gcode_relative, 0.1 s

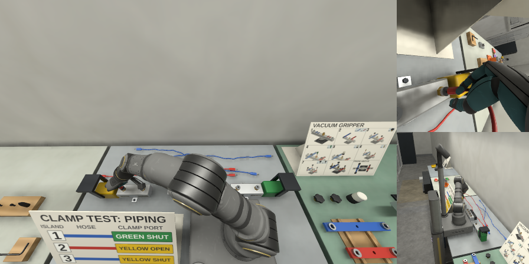R 231 501 105, 30 18 -94, -51 86 0, 5, tips 12 21 105, 15 41 100, 5 37 60. Base. Camera 17 156 701, 66 0 -75, -1 -100 0

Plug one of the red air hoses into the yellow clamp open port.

G91 G1 X0.0 Y-0.4 Z0.2 A0.0 B0.0 C0.0 S26.3
M100 (thumb) -0.8 2.8 0.3
M100 (index) -0.8 4.1 -0.5
